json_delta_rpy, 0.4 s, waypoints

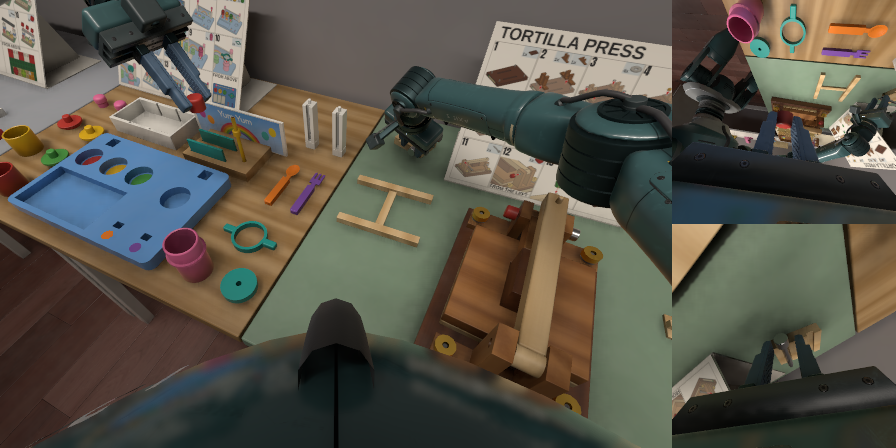R 703 -170 37, 46 -21 -87, 70 68 21, 30. L 513 191 264, -41 -54 -74, 80 -60 -1, 21. Base. Head 0 51. Camera 106 0 498, 63 0 -78, 0 -100 0

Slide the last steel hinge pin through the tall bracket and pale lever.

{"right": {"position": {"x": 0.0, "y": 0.0, "z": -14.0}, "rotation": {"roll": 0.0, "pitch": -0.1, "yaw": -0.6}}, "left": {"position": {"x": -0.2, "y": 0.4, "z": 0.4}, "grip": 0.00}, "base": {"forward": -0.1, "left": 0.6, "turn_left": 0.0}, "head": {"pan": 0.1, "tilt": -0.2}}
